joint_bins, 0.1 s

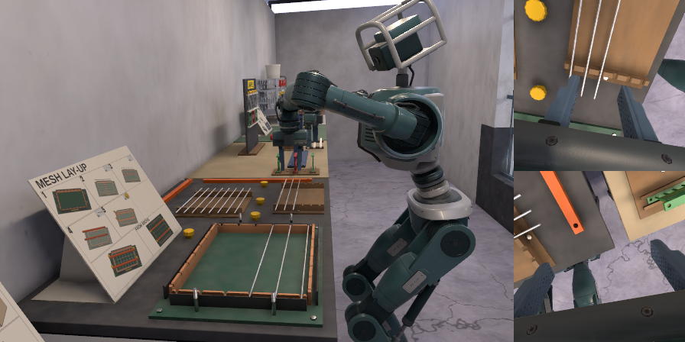R joints 111 82 -95 126 -78 102 -124, 329 -339 161, -1 -1 -100, -19 -98 1, 110. L joints 114 28 -105 111 109 -80 -11, 387 73 143, 0 0 -100, -100 -1 0, 44. Torso joints 317. Base. Camera 272 1407 436, 17 -96 -22, -99 -16 -5

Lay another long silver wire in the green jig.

127 128 128 129 127 127 128 255 128 114 130 120 131 129 134 102 129 128 128 128
